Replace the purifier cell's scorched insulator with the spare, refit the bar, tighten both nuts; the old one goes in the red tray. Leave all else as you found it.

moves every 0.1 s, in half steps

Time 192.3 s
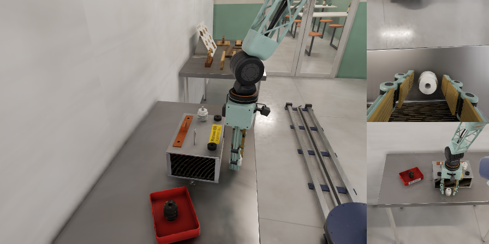C530 R546641420500600500461500408059e607456423

hold
hold
hold
hold
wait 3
R500478500500504500500
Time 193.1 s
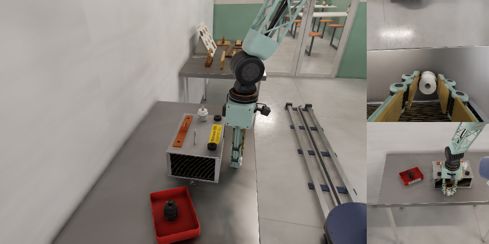C530 R547641420500600500461500408040e608455423

R500452500500510500500
R500414500500518500500
R500392500500524500500
R500374500499528497500
R500370500499530497500
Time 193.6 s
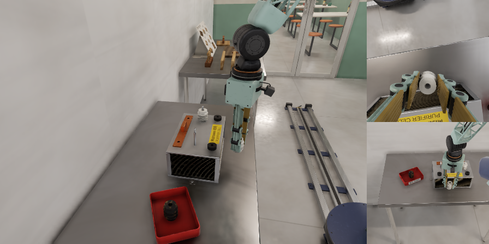C530 R547623420499600500448500415040e620442423

R498370499499530497500
R494376500501528498500
R463396496501528498500
R428428492501530498500
R393468489499530497500
